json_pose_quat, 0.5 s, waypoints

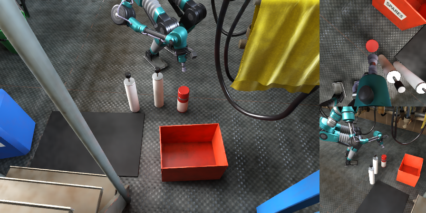R 432 -230 339, 36 -5 -93, 19 -97 13, 40. Camera 988 -815 1155, -46 35 -82, 63 78 -3
{"arm": {"position": [0.432, -0.230, 0.339], "rotation": [0.046, 0.977, 0.105, 0.179], "gripper": 0.040}}

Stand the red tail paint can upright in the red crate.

{"arm": {"position": [0.433, -0.230, 0.239], "rotation": [0.043, 0.978, 0.105, 0.175]}}
